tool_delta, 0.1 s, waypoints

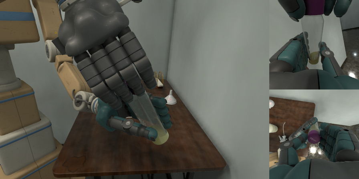R -12 131 339, 49 87 12, 20 2 -98, 42, tips 0 -37 180, 43 31 183, 14 31 183, -14 31 183, -43 31 183. L 45 242 352, 79 -12 -60, -52 38 -77, 41, tips 0 33 195, 43 -34 198, 14 -34 198, -14 -34 198, -43 -34 198. Camera 459, 1 40 92, 100 -2 0

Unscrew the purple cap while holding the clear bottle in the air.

R500500500499500501497t500499500i500496500m500496500r500496500l500496500 L500500499500500500486t501396439i500562480m500562480r500562480l500562480
